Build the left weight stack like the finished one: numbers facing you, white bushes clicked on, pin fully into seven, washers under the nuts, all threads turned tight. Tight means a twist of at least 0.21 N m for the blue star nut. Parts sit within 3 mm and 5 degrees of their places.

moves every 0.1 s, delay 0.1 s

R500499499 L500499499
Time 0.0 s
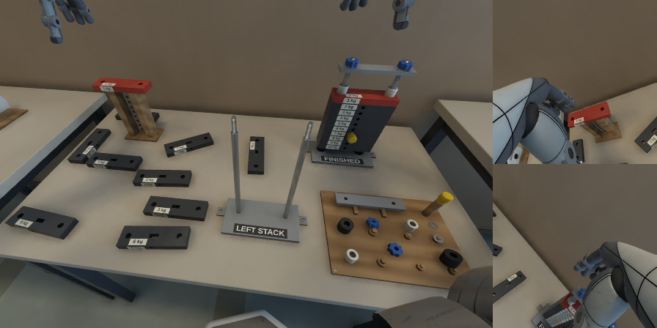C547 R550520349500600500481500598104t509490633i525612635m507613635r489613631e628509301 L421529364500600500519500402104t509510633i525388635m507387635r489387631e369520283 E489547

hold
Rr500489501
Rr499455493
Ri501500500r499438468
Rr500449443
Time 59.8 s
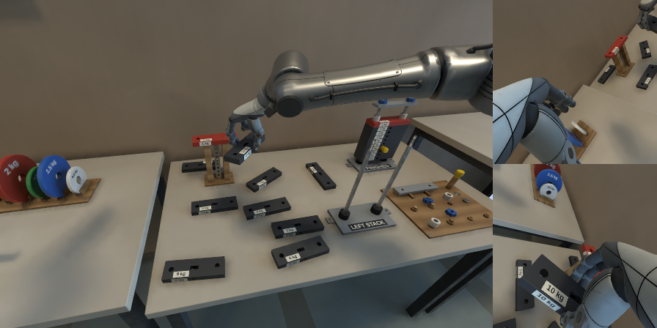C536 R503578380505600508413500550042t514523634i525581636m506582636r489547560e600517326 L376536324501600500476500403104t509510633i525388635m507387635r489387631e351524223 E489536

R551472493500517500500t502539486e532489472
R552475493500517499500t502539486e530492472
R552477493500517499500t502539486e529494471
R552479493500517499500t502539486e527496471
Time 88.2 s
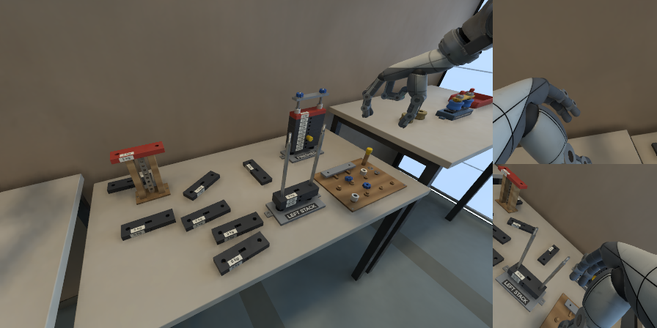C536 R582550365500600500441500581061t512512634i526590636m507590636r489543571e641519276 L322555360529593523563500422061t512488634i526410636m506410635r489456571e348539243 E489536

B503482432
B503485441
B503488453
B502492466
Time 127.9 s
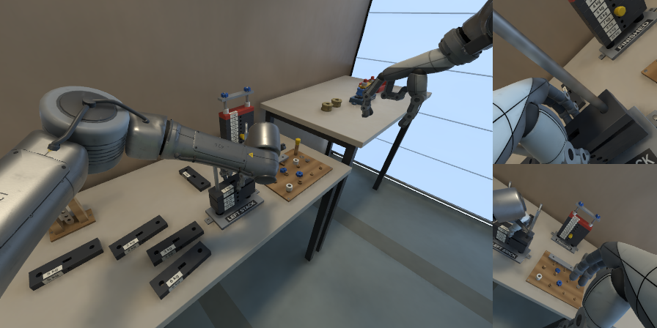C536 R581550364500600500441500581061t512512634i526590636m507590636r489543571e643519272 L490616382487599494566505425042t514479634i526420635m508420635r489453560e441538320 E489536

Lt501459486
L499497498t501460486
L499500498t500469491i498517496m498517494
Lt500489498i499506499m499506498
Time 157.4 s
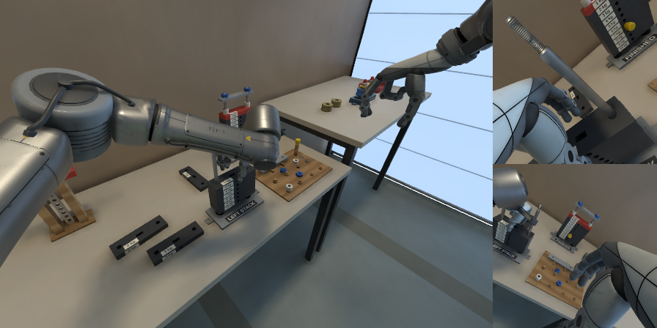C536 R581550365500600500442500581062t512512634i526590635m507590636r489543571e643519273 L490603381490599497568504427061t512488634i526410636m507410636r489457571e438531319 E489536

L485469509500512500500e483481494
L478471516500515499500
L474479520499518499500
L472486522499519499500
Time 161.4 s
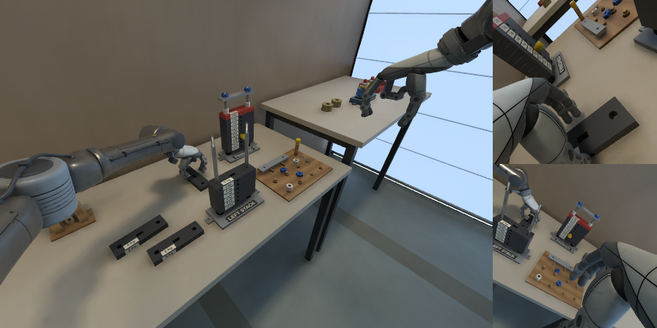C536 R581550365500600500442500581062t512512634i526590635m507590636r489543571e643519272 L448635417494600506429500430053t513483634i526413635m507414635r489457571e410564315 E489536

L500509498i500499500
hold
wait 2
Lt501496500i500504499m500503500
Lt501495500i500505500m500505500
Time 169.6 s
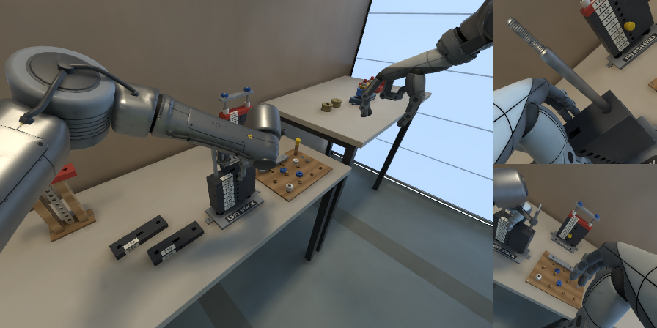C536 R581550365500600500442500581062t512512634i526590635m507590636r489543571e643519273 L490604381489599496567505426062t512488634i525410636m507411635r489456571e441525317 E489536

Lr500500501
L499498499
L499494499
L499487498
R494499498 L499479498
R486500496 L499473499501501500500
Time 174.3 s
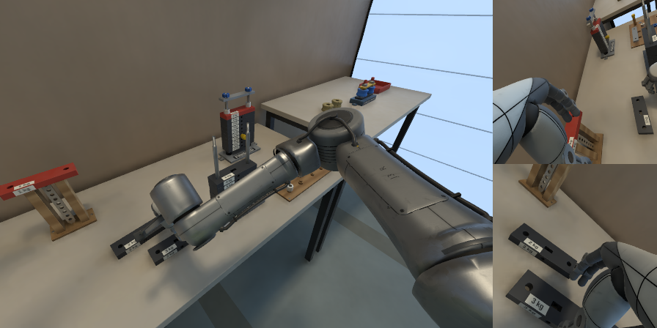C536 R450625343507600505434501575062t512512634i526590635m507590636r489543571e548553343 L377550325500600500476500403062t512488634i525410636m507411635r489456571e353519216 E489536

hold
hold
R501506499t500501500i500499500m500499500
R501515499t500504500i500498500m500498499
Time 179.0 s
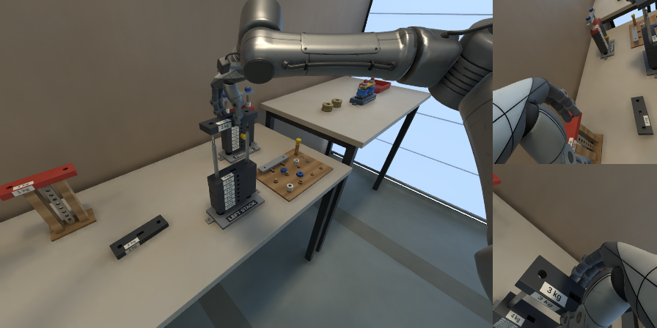C536 R491558381506600506435500576042t514523634i526581636m508581635r489547560e589517331 L377550325500600500476500403062t512488634i525410636m507411635r489456571e353519216 E489536

Rt503540486
Rt503540486
Rt503539486
Rt503539486
Rt503540486
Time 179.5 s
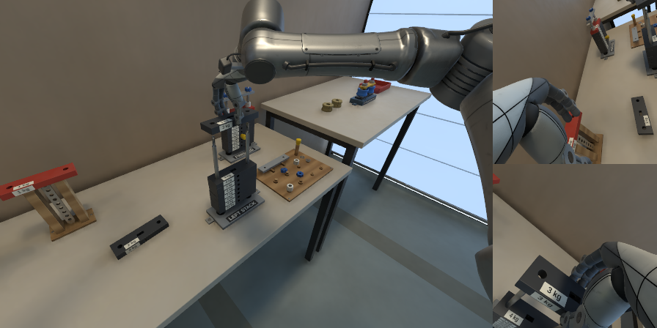C536 R491558381506600506435500576042t514523634i526581636m508581635r489547560e589517331 L377550325500600500476500403062t512488634i525410636m507411635r489456571e353519216 E489536

Rt503540486
Rt503539486
Rt503539486
Rt503539486
R502496498t503540486
R502500498502501501500t503540486
R502506497504502503500t503539486
R502511497t503539486
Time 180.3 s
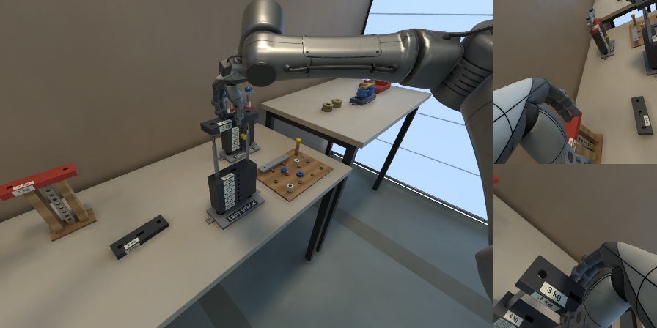C536 R491559381506600508436498576042t514523634i526581636m508581635r489547560e590517331 L377550325500600500476500403062t512488634i525410636m507411635r489456571e353519216 E489536

R502514497502501502500t503539486
R502515498t503540486
R501516498t503540486
R501515499t503540486
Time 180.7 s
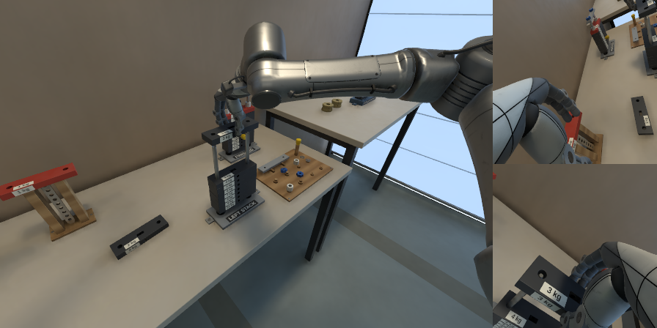C536 R491567381503599510437494577042t514523634i526581636m508581635r489547560e592522331 L377550325500600500476500403062t512488634i525410636m507411635r489456571e353519216 E489536

R501517498t503540486
R502523498t503540486e500514504
R502531498t503539486e500518505
R502538498t503539486m499478492e499522506
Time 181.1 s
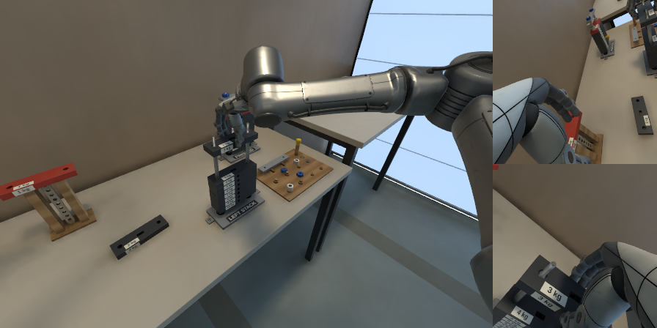C536 R491576381503599511437494577042t514523634i526581636m508582635r489547560e593527333 L377550325500600500476500403062t512488634i525410636m507411635r489456571e353519216 E489536

R502540498t503539486e499525506
R501536498t503539486e499523505
R502528498t503539486e498520504
R502519498t503539486e498516503
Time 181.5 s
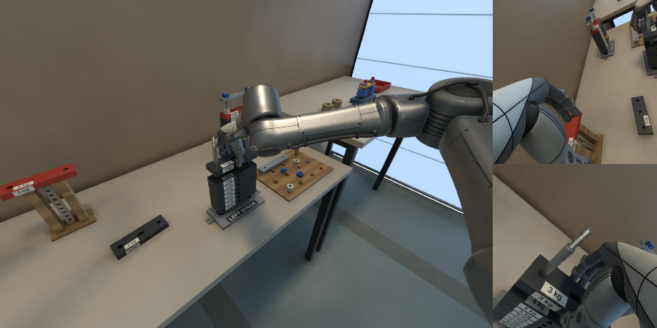C536 R491595381503599510437494577042t514523634i526581636m508581635r489547560e593539335 L377551325500600500476500403062t512488634i525410636m507411635r489456571e353519216 E489536

R501512498t503539486e498510502
R501505497t503539486e499504501
Rt503539486e497501501
Rt503539486
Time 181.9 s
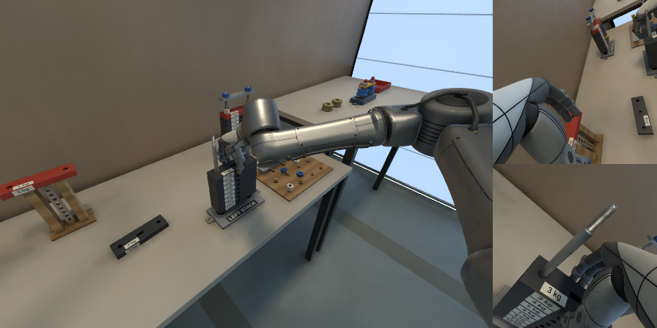C536 R491599381503599511437494577042t514523634i526581636m508581635r489547560e593541335 L377550325500600500476500403062t512488634i525410636m507411635r489456571e353519216 E489536

Rt503539486
R502500498t502530491i498483496m498483495
Rt500511498i499494499m499494499
R502499498t500499500i500501500m501500500
Rm501500500
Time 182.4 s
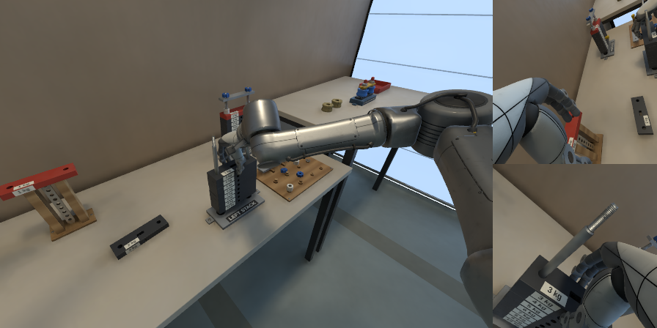C536 R491599381503599511437494577044t514522634i526582636m507583636r489547560e593542336 L377550325500600500476500403062t512488634i525410636m507411635r489456571e353519216 E489536

Rt500499500m500500499
Ri500500499
Rt500498500i500502500m500502500
Rt499492500i500506500m500506500r500498503
R501499499t498490500i499509500m499510500r500497507
Rt499493500i499505500m499506500r500497507
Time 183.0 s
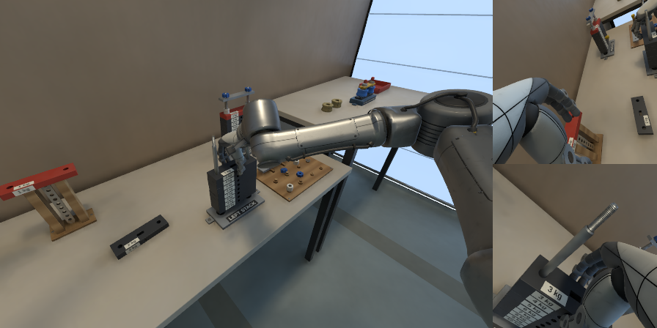C536 R491599381503599510437494577053t513518634i527586636m508587636r489546561e593542336 L377550325500600500476500403062t512488634i525410636m507411635r489456571e353519216 E489536

Rt500498500i499500500m499501500r500499506
Rm500497500r500500504
Rm500497500r500500503 L502500500
L506506501500498500500
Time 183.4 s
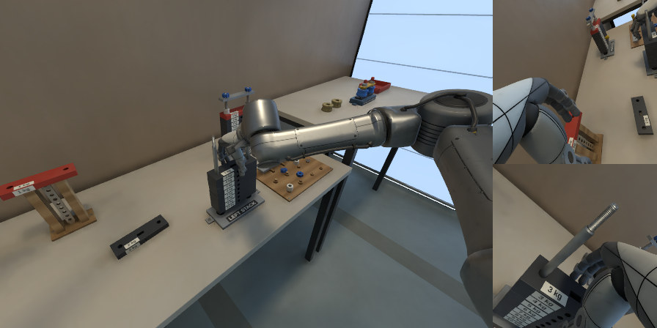C536 R491599381503599510437494577063t512512634i525590636m507592635r489544569e593542336 L377550325500600500476500403062t512488634i525410636m507411635r489456571e353519216 E489536

L511515504500496501500
L517526507500492501500
R501498500 L522534510500488501500
R501492499 L526540512501485501500
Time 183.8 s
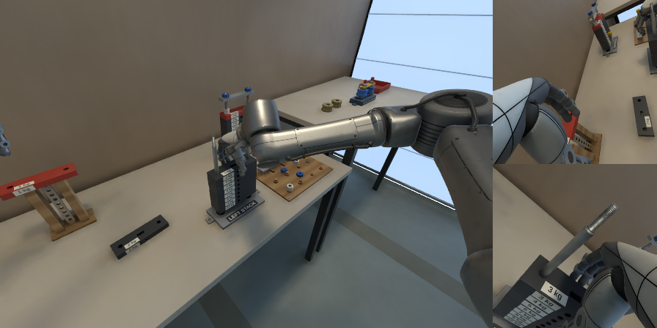C536 R491599381503599510437494577062t512512634i525590636m507590636r489544571e593542336 L380557327499600500482500402062t512488634i525410636m507411635r489456571e353519218 E489536

R501484499 L528542513501483502500
R503478498 L527542512501482502500e500501533
R505475495 L526540511501481502500
R513473485e512480491 L526537511501481501500
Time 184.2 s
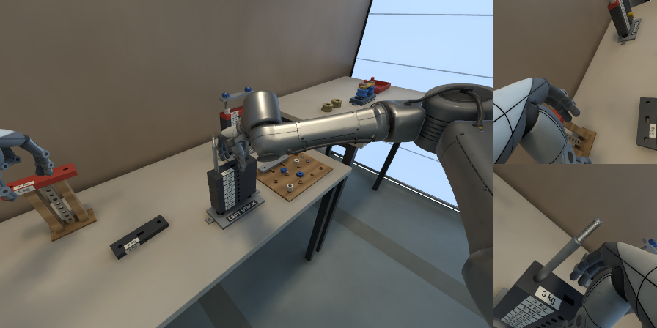C536 R491592380503599510437494577062t512512634i525590636m507590636r489544571e594537335 L392576333497600499509500400061t512488634i525410636m507411635r489456571e352520231 E489536

R523472476 L525537511500481501500
R532475471 L524536511500481501500
R540478471 L524537511500481502500
R546480477498501500500 L524538512499481502500
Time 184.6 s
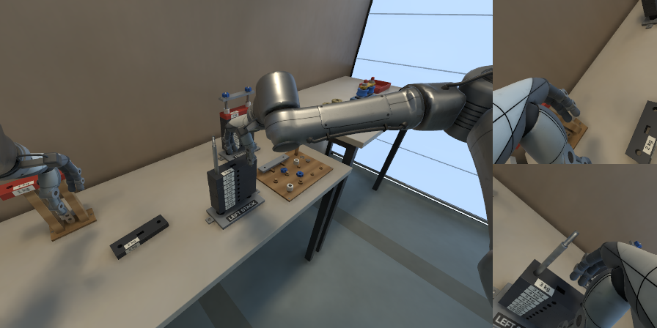C536 R499582373503599511437493577062t512512634i525590636m507590636r489544571e602530329 L400590338496600498533500405061t512488634i525410636m507411635r489456571e354523246 E489536

R550479485 L525539513499481502500e518516560
R552479491497501500500 L526541513500481501500e524517560
R552479493 L526542513500482501500e526523557
R552479495497501500500 L525541513500484501500e526527551
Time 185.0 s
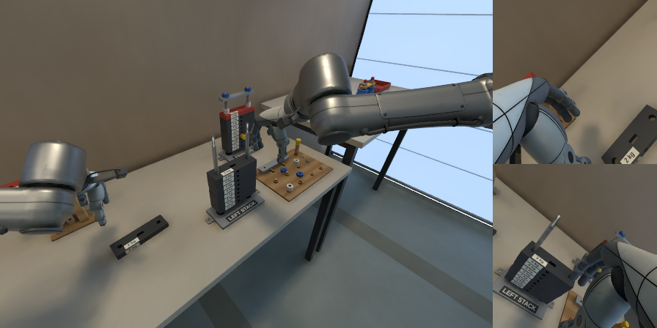C536 R518575366503600509438494578062t512512634i525590636m507590636r489544571e619525315 L410607343495600496557500418061t512488634i525410636m507411635r489456571e360530270 E489536

R552480497497501501500 L523537511499487501500e527527544
R551479498497501501500 L518529508499491501500e523521533
R551478498498502500500 L513519505500495501500
R551478498498502500500 L506509502
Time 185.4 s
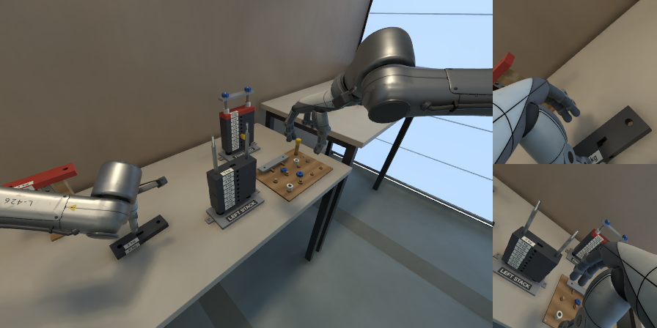C536 R540566364501600506439496579062t512512634i525590636m507590636r489544571e633521297 L419623348494600493572500430061t512488634i525410636m507411635r489456571e370540287 E489536

R550480499498501500500
R550479500497501500500
R550480501
R548481501498501500500
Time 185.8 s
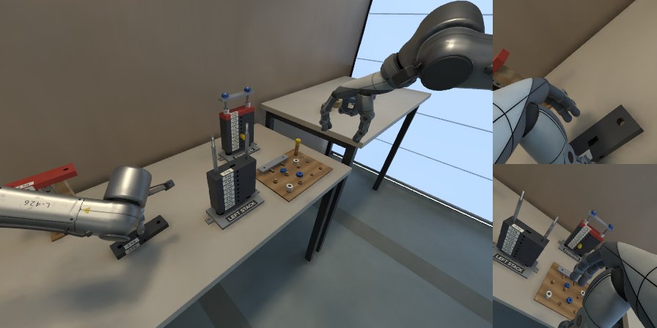C536 R564557364500600502440498580062t512512634i525590636m507590636r489544571e641520279 L421626349494600493573500432061t512488634i525410636m507411635r489456571e372542290 E489536

R542483500
R532486500499501500500
R521490500
R510495499 L499500499
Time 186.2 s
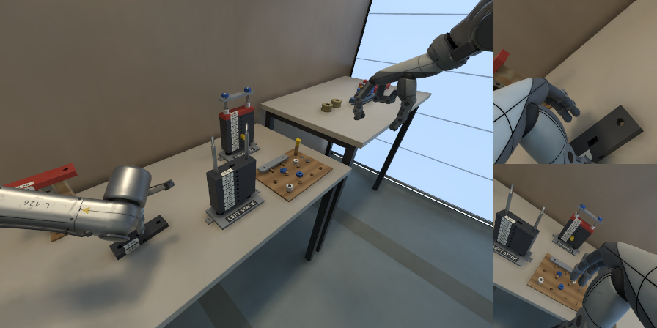C536 R579551365499600501441499581062t512512634i525590636m507590636r489544571e643520274 L421625349494600493573500432061t512488634i525410636m507411635r489456571e372542290 E489536

R503497499
hold
hold
hold
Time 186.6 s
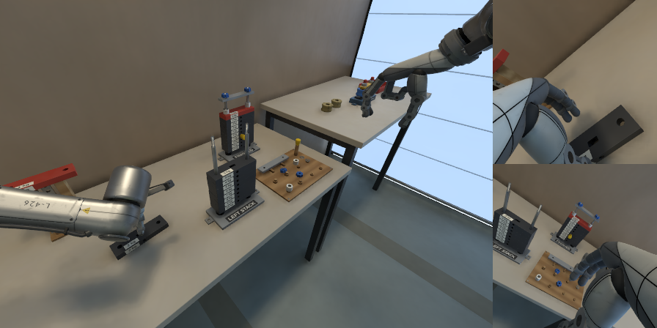C536 R582550365500600500441500581062t512512634i525590636m507590636r489544571e643520273 L421626349494600493573500432061t512488634i525410636m507411635r489456571e372542290 E489536

hold
R498499499 L499499499
R497499499 L498499499
hold
R498499498 L498500499
hold
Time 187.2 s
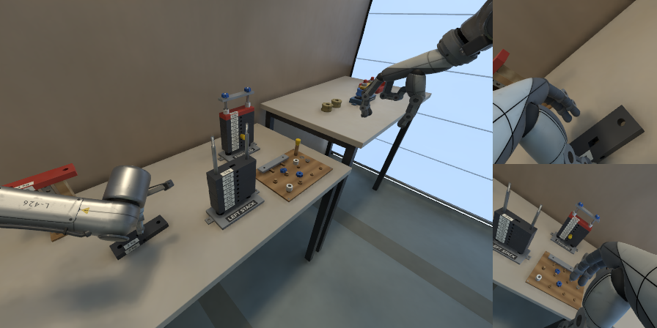C536 R581550365500600500441500581062t512512634i525590636m507590636r489544571e643520273 L420626349494600493573500432061t512488634i525410636m507411635r489456571e372542290 E489536

hold
L499507499t500499501
L499515499t500492500i500503500m500504499r500500499
L499523499t500498500i500501500m500502500r500501500
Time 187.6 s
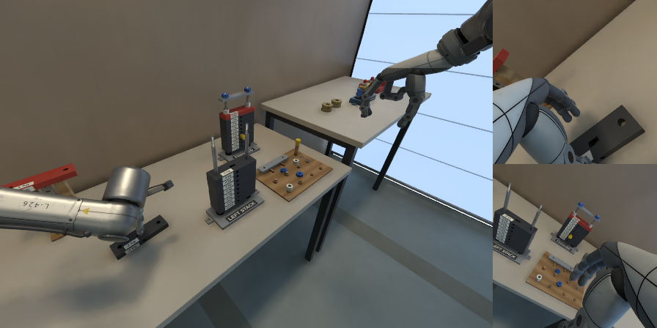C536 R581550365500600500441500581062t512512634i525590636m507590636r489544571e643520273 L420627349494600493573500432061t512488634i525410636m507411635r489456571e372543290 E489536

L499527499501500499500t500494500i500503500m500503500r500500499
L499524499t500502500i500501500m500499500r500500501
L499518499e502511503
L500510499500500500500i500499500
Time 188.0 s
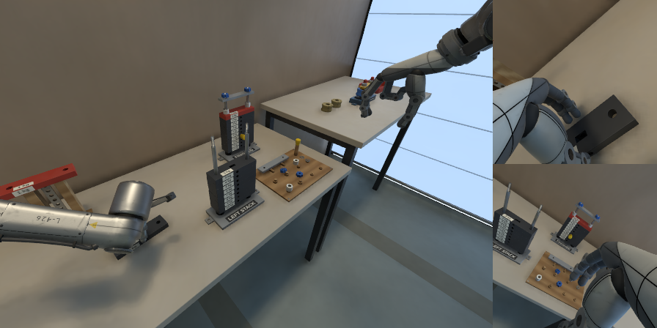C536 R581550365500600500441500581062t512512634i525590636m507590636r489544571e643520273 L420638349494600494573500432054t513484634i525413636m507413635r489457571e372551291 E489536

hold
hold
hold
Lt500498500i501502500m500501500
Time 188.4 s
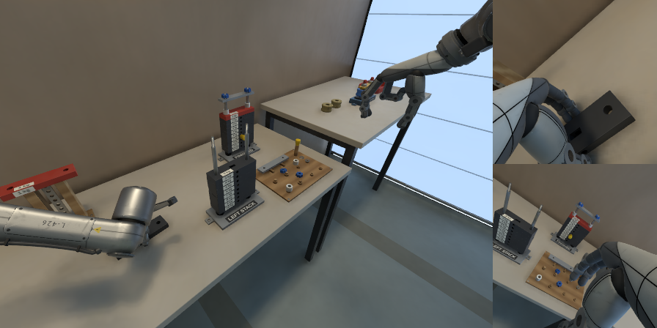C536 R581551365500600500441500581062t512512634i525590636m507590636r489544571e643520273 L420640349494600494573500432057t513486634i525413635m507412635r489457572e373551292 E489536

Lt501495500i501505500m500505500
hold
Lt501496500i500505500m500505500
Lt500501500i500505500m500504500
Li500505500m500504500
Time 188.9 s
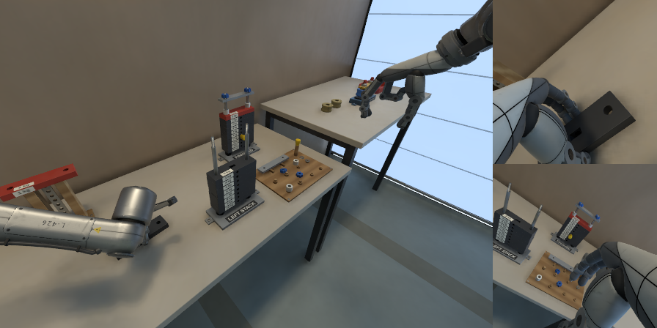C536 R581551365500600500441500581062t512512634i525590636m507590636r489544571e643520273 L420640349494600494573500432049t513482634i526416636m507418635r489457572e373551292 E489536

Li500505500m500499500
Li500506500m500499500
Li500502500
Lt501484498i499508498m499508498r500500498
Lt503468493i498516497m499516496r500500497
Lt504458486i497522494m499520493r500500497
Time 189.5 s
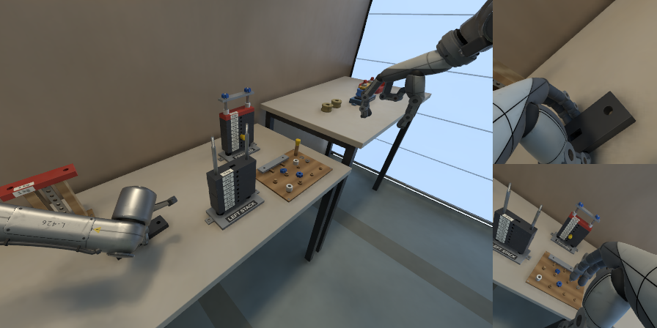C536 R581551365500600500441500581062t512512634i525590636m507590636r489544571e643520273 L420640349494600494573500432046t513482634i526419636m507419635r489457571e373551292 E489536

L500499498t504460486r500500497
L499492498t504459486i498524494m500521493r500500497
L500484499t504460486m500522493r500500497
L502473504t504460486r500500497
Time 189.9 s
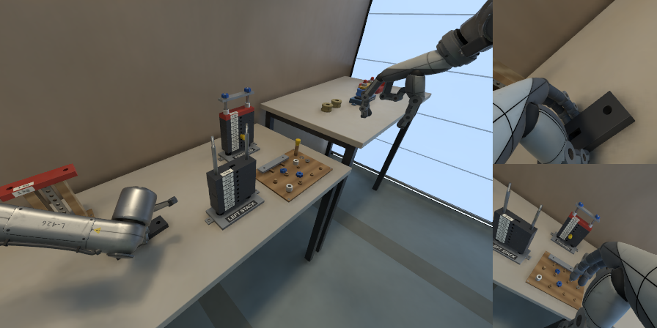C536 R581551365500600500441500581062t512512634i525590636m507590636r489544571e644520273 L420639348494600494573500432042t514479634i526421636m507420635r489457566e372550291 E489536

L506464508t504459486r500499497
L511453512500501500500t504459486m498522492r500499497e508473505
L514447515t504459486r500499497e512469507
L515445517500501500500t504459486r500499498e513470507
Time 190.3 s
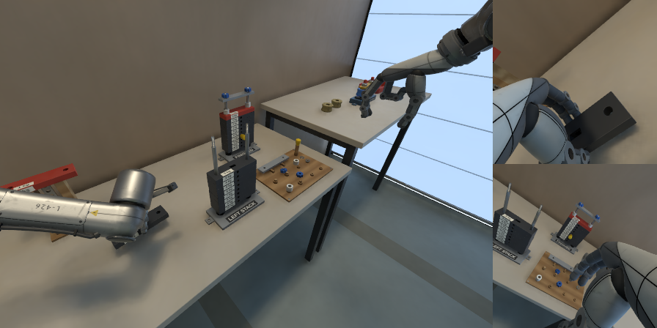C536 R581550365500600500441500581062t512512634i525590636m507590636r489544571e644520272 L422627352494600494573500431042t514479634i527421636m508420636r489456563e374544292 E489536

L514447518500501500500t504459486e514472507
L514447518t504459486r500498499e515473507
L515448518501502500500t504459486e517473507
L516448518t504459486e518474507
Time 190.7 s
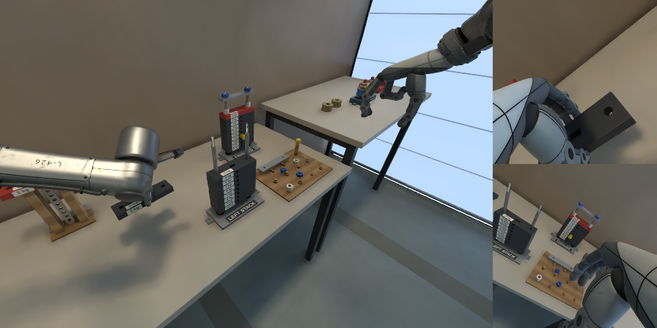C536 R581550365500600500441500581062t512512634i525590636m507590636r489544571e644520272 L428606359494600493572500430042t514479634i527421636m507420636r489454561e379531294 E489536

L517448517500502500500t504459486e519476507
L520449517t503459486e522477509
L523451517500501500500t503459486e525478510
L528453516501502500500t503459486e529480512
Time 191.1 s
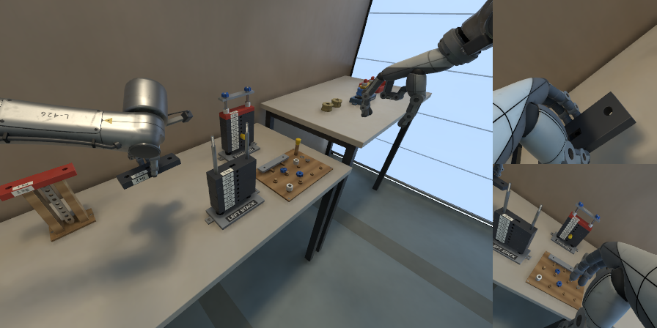C536 R581550365500600500441500581062t512512634i525590636m507590636r489544571e644520272 L437584368494600493570499429042t514479634i527421636m507420636r489453560e389519298 E489536

L532457515t503459486e532483513
L537461514501502500500t503459486e536485515
L541465513t503459486e540487516
L545471511t503459486e543489516
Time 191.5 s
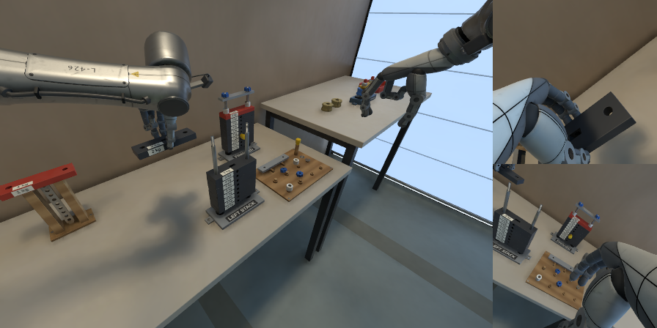C536 R581550365500600500441500581062t512512634i525590636m507590636r489544571e643520272 L449569374494600494568500427042t514479634i527421636m507420636r489453560e399513302 E489536

L548476509500501500500t503459486e546491515
L549481508501502500500t503459486e547494514
L550485506t503459486e548498513
L548489504t503459486e547500511
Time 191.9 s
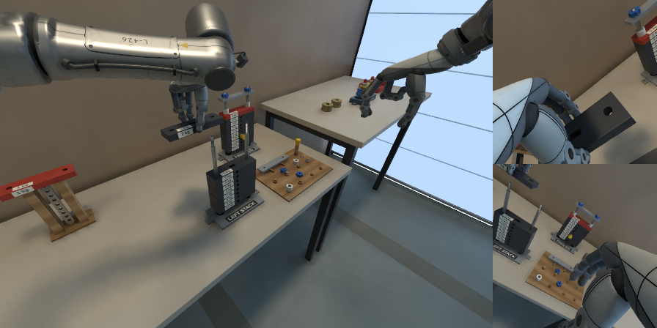C536 R581550365500600500441500581062t512512634i525590636m507590636r489544571e643520272 L469561379494600494567500426042t514479634i527421636m507420636r489453560e417509308 E489536

L544492503500501500500t503459485e544501508
L533495501t503459486e535503506
L522496500t503459486e524503503
L510496499501500499500t503459486e512502501
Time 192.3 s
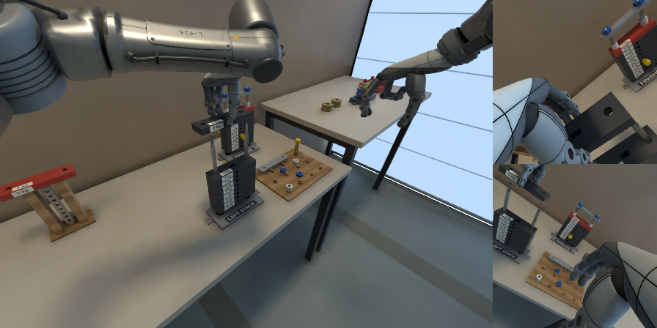C536 R581550364500600500441500581062t512512634i525590636m507590636r489544571e643520272 L488559381493600493566500425042t514479634i527421636m507420636r489453560e435510311 E489536

Lt503459485e506501501
Lt503459485
Lt503459486
Lt503459486
